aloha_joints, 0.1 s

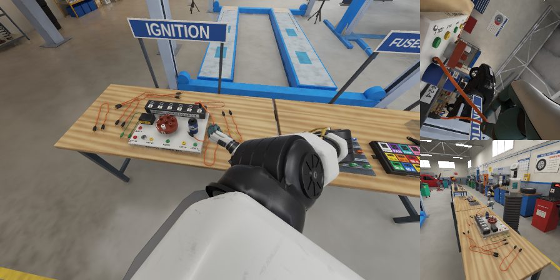R joints -48 55 95 -115 -54 91, 311 -450 177, 74 -67 -1, 66 71 24, 2, tips 15 34 125, 16 60 126, 7 44 68, -10 40 60, -21 40 54. Torso joints 445. Base. Head -52 55. Camera 33 -63 736, 35 -45 -82, -79 -61 0
[-0.832, 0.952, 1.660, -2.000, -0.934, 1.585, 0.02, 0.015, 0.034, 0.125, 0.016, 0.060, 0.126, 0.007, 0.044, 0.068, -0.010, 0.040, 0.060, -0.021, 0.040, 0.054, 0.445, 0.000, 0.000, 0.000, -0.913, 0.961]

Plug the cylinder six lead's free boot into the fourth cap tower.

[-0.829, 0.949, 1.660, -2.004, -0.932, 1.585, 0.36, 0.015, 0.013, 0.124, 0.015, 0.082, 0.125, 0.007, 0.043, 0.074, -0.010, 0.041, 0.063, -0.021, 0.039, 0.059, 0.445, 0.000, 0.000, 0.000, -0.912, 0.961]
